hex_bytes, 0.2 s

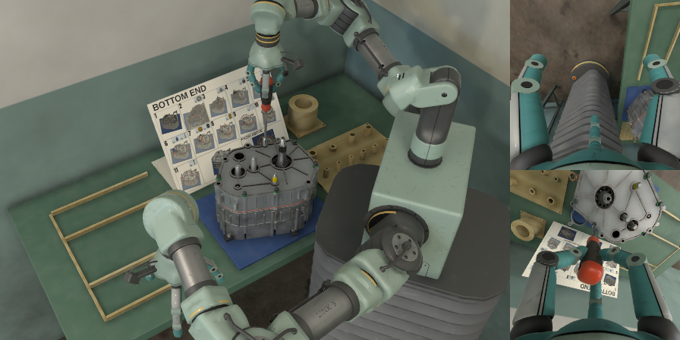R 32 919 1227, -1 100 1, -89 -1 -46, 20, tips 0 -20 145, 11 8 144, -16 11 146. L -139 983 646, 0 100 1, -85 0 52, 142, tips 0 82 146, 71 -41 147, -71 -41 147. Base. Camera 1295, 0 70 71, 100 0 0

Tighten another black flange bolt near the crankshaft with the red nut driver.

8047FF7FB7F98068DDF6B80080D7FB8117EA8048128207FE8037FC800800800800000800800800800800800800800800800800800
